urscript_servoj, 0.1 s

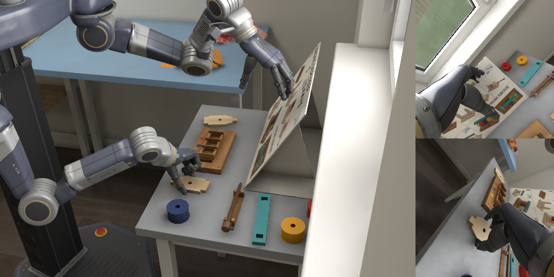R joints -18 23 -23 88 34 -77 -66, 405 127 15, 30 8 -95, -24 97 1, 37, tips 14 11 124, 15 81 125, 6 43 74, -10 40 66, -21 39 60. L joints 37 70 -38 90 41 -104 20, 571 260 281, 0 0 -100, -100 0 0, 96, tips 15 12 123, 21 -106 124, 4 -106 125, -13 -107 122, -28 -104 102. Torso joints 480. Base. Camera 1034 -723 895, -45 69 -57, 86 51 -5
servoj([-0.3189, 0.4048, -0.3950, 1.5382, 0.5973, -1.3367, -1.1545]) # right
rq_move(158) # right
set_thumb([0.014, 0.011, 0.124]) # right
set_index([0.015, 0.081, 0.125]) # right
set_middle([0.006, 0.043, 0.074]) # right
set_ring([-0.010, 0.040, 0.066]) # right
set_little([-0.021, 0.039, 0.060]) # right
servoj([0.6420, 1.2135, -0.6641, 1.5728, 0.7210, -1.8084, 0.3470]) # left
rq_move(0) # left
set_thumb([0.015, 0.012, 0.123]) # left
set_index([0.021, -0.106, 0.124]) # left
set_middle([0.004, -0.106, 0.125]) # left
set_ring([-0.013, -0.107, 0.122]) # left
set_little([-0.028, -0.104, 0.102]) # left
set_torso([0.480])
set_base([0.000, 0.000, 0.0000])

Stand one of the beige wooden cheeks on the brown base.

servoj([-0.3181, 0.4037, -0.3947, 1.5343, 0.5981, -1.3353, -1.1568]) # right
rq_move(204) # right
set_thumb([0.016, 0.026, 0.123]) # right
set_index([0.016, 0.066, 0.123]) # right
set_middle([0.006, 0.043, 0.072]) # right
set_ring([-0.010, 0.040, 0.063]) # right
set_little([-0.021, 0.039, 0.057]) # right
